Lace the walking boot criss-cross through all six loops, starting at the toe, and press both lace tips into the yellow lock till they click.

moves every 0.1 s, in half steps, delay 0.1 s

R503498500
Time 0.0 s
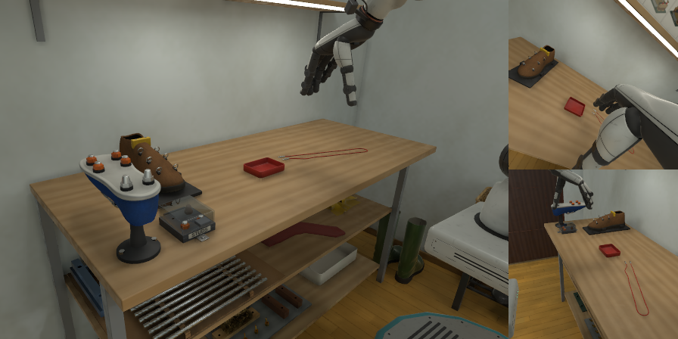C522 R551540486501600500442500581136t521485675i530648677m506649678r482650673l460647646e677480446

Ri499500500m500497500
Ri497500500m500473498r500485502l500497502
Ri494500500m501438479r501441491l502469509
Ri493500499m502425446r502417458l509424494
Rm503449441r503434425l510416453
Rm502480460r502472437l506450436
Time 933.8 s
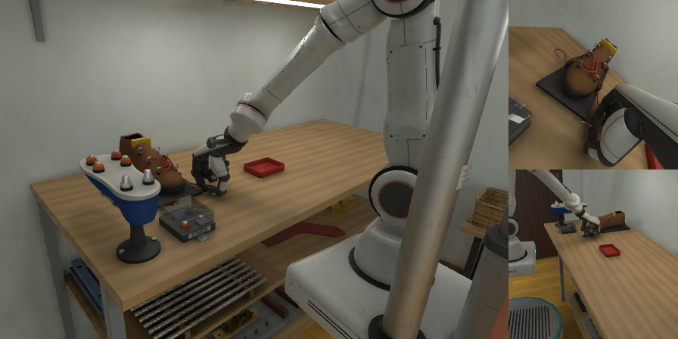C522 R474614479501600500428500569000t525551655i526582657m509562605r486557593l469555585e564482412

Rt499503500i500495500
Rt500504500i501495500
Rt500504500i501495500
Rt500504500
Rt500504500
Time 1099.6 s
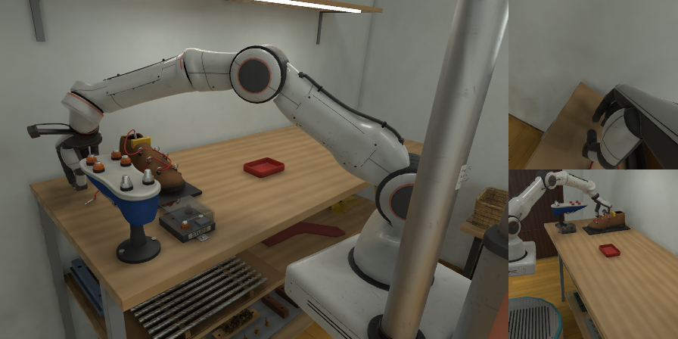C522 R383609470500600501435500576007t524546654i525588657m509561605r486557594l470555585e506520421

hold
hold
hold
hold
hold
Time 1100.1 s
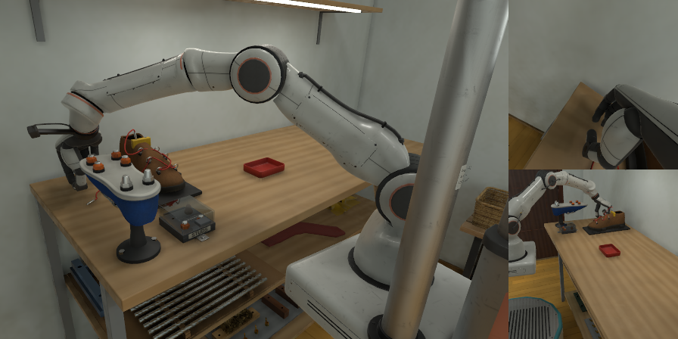C522 R383609470500600501435500576007t524546654i525588657m509561605r486557594l470555585e506520421

hold
hold
hold
hold
hold
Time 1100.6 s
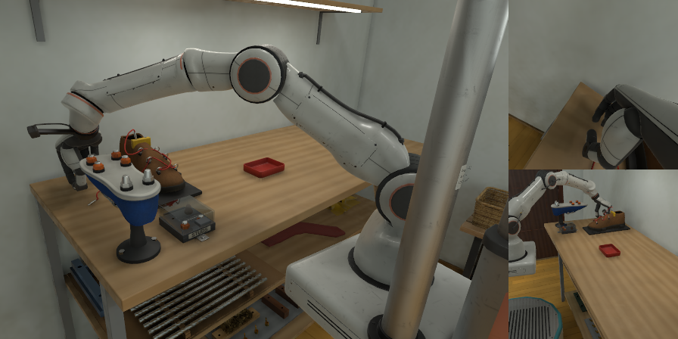C522 R383609470500600501435500576007t524546654i525588657m509561605r486557594l470555585e506520421

hold
hold
hold
hold
hold
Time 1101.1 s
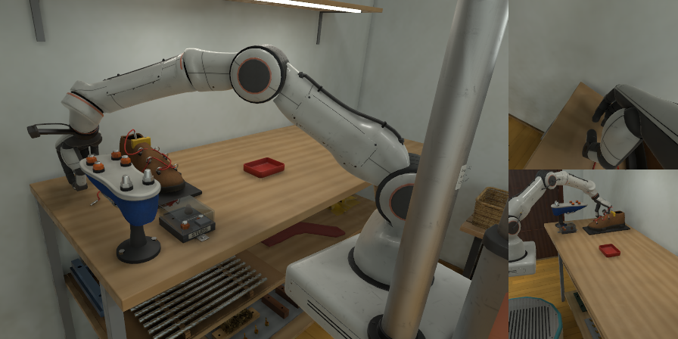C522 R383609470500600501435500576007t524546654i525588657m509561605r486557594l470555585e506520421

hold
hold
hold
hold
hold
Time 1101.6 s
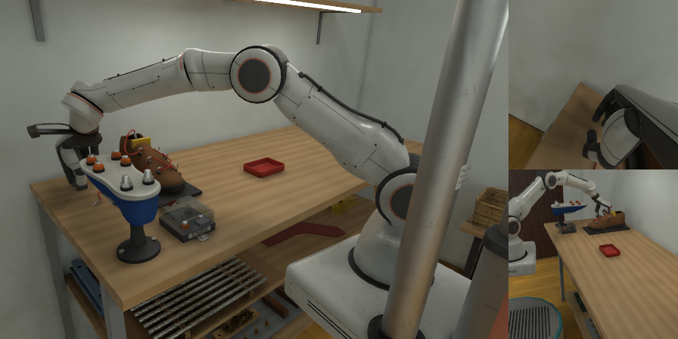C522 R383609470500600501435500576007t524546654i525588657m509561605r486557594l470555585e506520421

hold
hold
hold
hold
hold
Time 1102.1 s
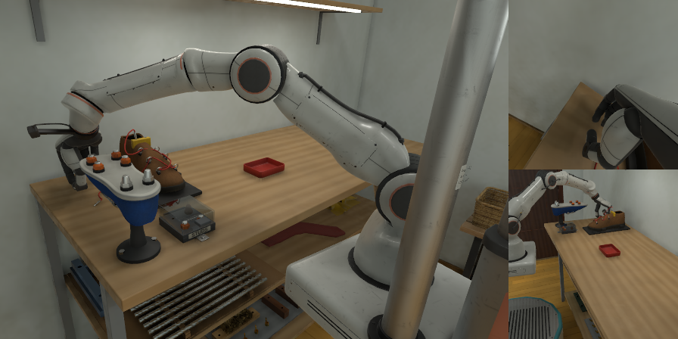C522 R383609470500600501435500576007t524546654i525588657m509561605r486557594l470555585e506520421

hold
hold
hold
hold
hold
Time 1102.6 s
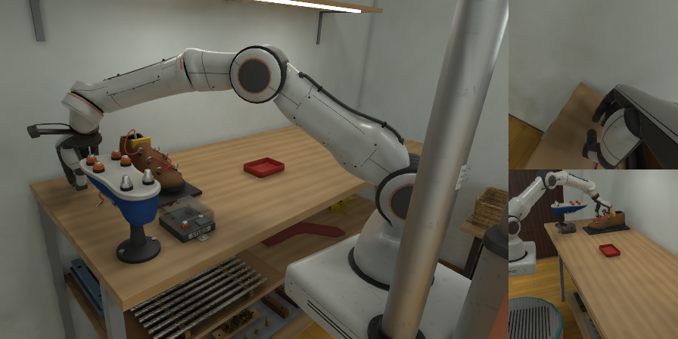C522 R383609470500600501435500576007t524546654i525588657m509561605r486557594l470555585e506520421

hold
hold
hold
hold
hold
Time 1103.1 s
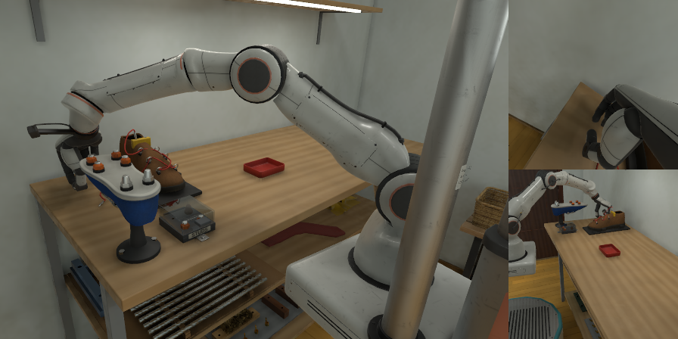C522 R383609470500600501435500576007t524546654i525588657m509561605r486557594l470555585e506520421

hold
hold
hold
hold
hold
